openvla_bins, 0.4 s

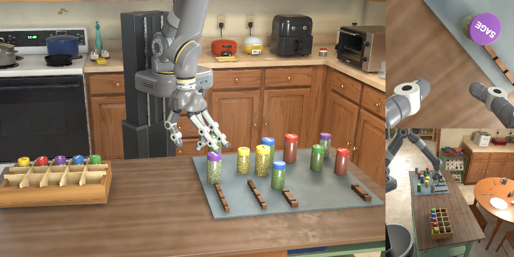R -14 44 1324, 4 95 32, 82 15 -56, 50, tips 0 -37 176, 30 119 162, 0 36 178, -30 124 157. Base. Camera 660, 0 -94 -35

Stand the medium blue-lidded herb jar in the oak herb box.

222 129 123 128 128 128 84 128 128 128 128 128 128 128 128 128 128 128 128 128 128 128
